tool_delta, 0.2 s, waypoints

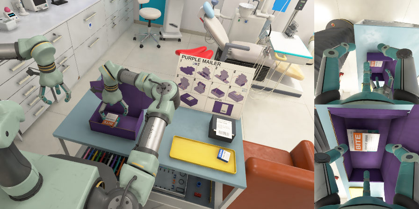R -156 710 672, -1 100 0, 66 1 75, 98, tips 0 -57 146, 50 29 147, -49 28 147. L -388 613 645, 0 100 0, -32 0 95, 60, tips 0 38 147, 33 -19 147, -33 -19 147. Base. Camera 809, 6 69 72, 100 -9 0

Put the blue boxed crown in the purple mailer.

R500499493500499500501t500500500i500500500m500500500 L500500500500500500501t500500500i500499500m499500500 B500500500
